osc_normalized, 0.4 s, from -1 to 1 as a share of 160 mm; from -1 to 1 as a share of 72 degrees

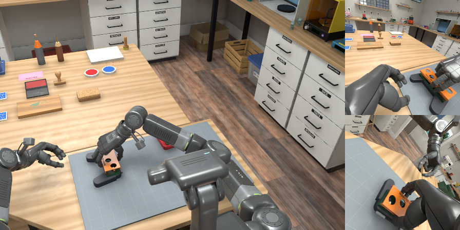R 626 30 928, 18 0 -98, 8 100 2, 53, tips 16 12 125, 24 81 126, 5 81 126, -10 43 55, -22 42 51. L 665 197 971, -18 -68 -71, -96 27 -1, 27, tips 14 -26 124, 24 -67 125, 6 -67 125, -10 -40 66, -21 -39 60. Base. Camera -254 264 1841, 69 -39 -61, -47 -88 3

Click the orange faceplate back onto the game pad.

[0.005, -0.005, -0.059, 0.049, -0.010, 0.000, 0.21, -0.006, 0.000, -0.005, 0.000, 0.000, 0.000, 0.006, -0.001, 0.000, 0.000, 0.000, 0.000, 0.000, 0.000, 0.000, 0.000, 0.000, 0.000, 0.000, 0.000, 0.000, 0.44, 0.000, 0.000, 0.000, 0.000, 0.000, 0.000, 0.000, 0.000, 0.000, 0.000, 0.000, 0.000, 0.000, 0.000, 0.000, 0.000, 0.000, 0.000]
